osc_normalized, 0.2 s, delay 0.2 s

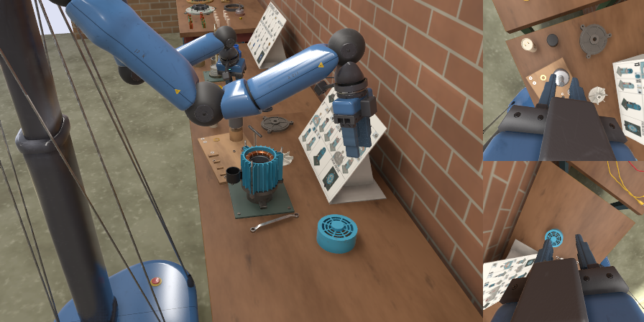R 652 -333 382, 17 -19 -97, -74 -67 0, 46. L 462 386 231, 16 31 -94, 89 -46 0, 29. Base. Camera 284 -1138 906, 11 83 -55, 99 -14 -2

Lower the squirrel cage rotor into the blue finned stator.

[0.000, 0.000, 0.000, 0.000, 0.000, 0.000, 0.01, 0.003, -0.002, -0.128, 0.000, 0.000, 0.000, 0.38, 0.000, 0.000, 0.000]
